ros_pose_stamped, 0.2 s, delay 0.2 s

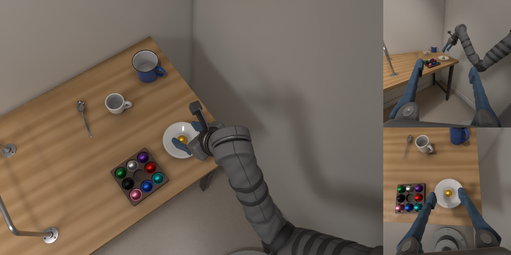R 552 -397 116, 52 -19 -83, -35 -94 0, 60. L 374 121 228, 31 -95 -7, -95 -30 -8, 124. Camera 423 -140 915, 15 -33 -93, -90 -44 1
right_pose: {position: {x: 0.5523, y: -0.3967, z: 0.1164}, orientation: {x: 0.941, y: -0.173, z: 0.287, w: 0.050}}
right_gripper: {position: 0.0602}
left_pose: {position: {x: 0.3737, y: 0.1206, z: 0.2276}, orientation: {x: 0.574, y: -0.453, z: 0.568, w: 0.378}}
left_gripper: {position: 0.1240}

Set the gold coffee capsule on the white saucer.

right_pose: {position: {x: 0.5320, y: -0.3898, z: 0.1511}, orientation: {x: 0.939, y: -0.172, z: 0.292, w: 0.055}}
left_pose: {position: {x: 0.3736, y: 0.1206, z: 0.2277}, orientation: {x: 0.574, y: -0.453, z: 0.568, w: 0.378}}
